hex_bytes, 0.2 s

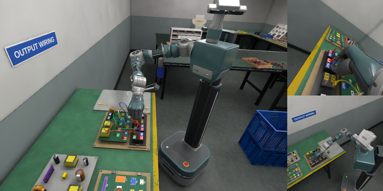R 8 554 604, 8 94 -32, -15 -31 -94, 0, tips 13 36 124, 16 56 125, 7 45 63, -10 42 56, -22 42 51. Base. Camera 1425, 3 54 84, 100 -5 0

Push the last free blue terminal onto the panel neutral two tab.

7FB8037F58057F8800FFF7F777C8277E789A82C8017F485A8017E384B8057ED828800800800
